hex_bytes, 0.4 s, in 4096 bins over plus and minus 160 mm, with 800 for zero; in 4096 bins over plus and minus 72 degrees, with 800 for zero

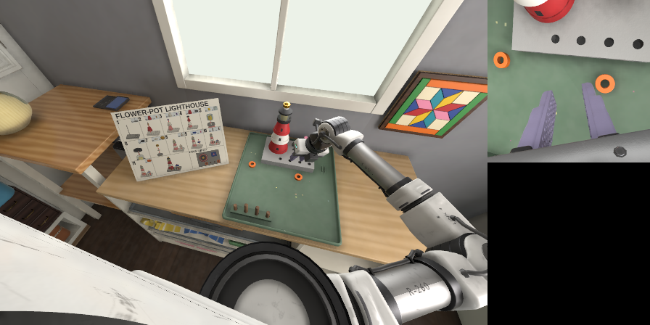R 210 551 469, -19 92 33, 98 17 8, 30. Base. Camera 696, 0 78 63, 100 0 0

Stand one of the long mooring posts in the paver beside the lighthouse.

62B6297FB8C9851659BB3800800800
